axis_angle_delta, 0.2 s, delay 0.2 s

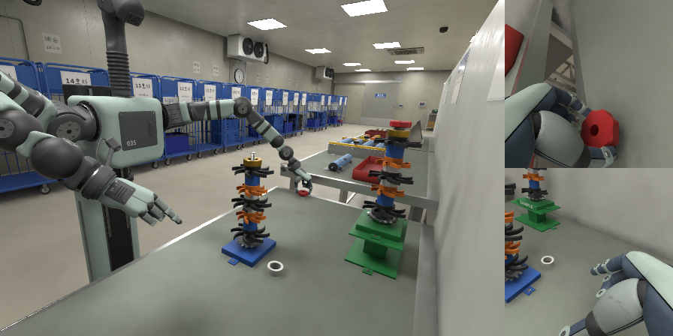R 481 -246 198, -1 63 -78, 100 0 -1, 61, tips 13 -11 103, 13 89 104, 5 37 62, -8 34 55. L 585 508 22, -1 0 -100, -98 -22 1, 27, tips 13 -12 104, 13 -67 105, 5 -37 59, -8 -34 52. Base. Camera 858 -573 437, -43 86 -27, 89 46 4

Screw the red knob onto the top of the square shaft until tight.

right position: 0.0 0.1 0.0; thumb: 0.0 0.0 0.0; index: 0.0 0.0 0.0; middle: 0.0 0.0 0.0; ring: 0.0 0.0 0.0
left position: 0.0 -1.4 3.7; gripper: 1.2; thumb: 0.1 -1.6 -0.2; index: 0.1 1.5 -0.2; middle: 0.0 0.0 -0.4; ring: 0.0 0.0 -0.3
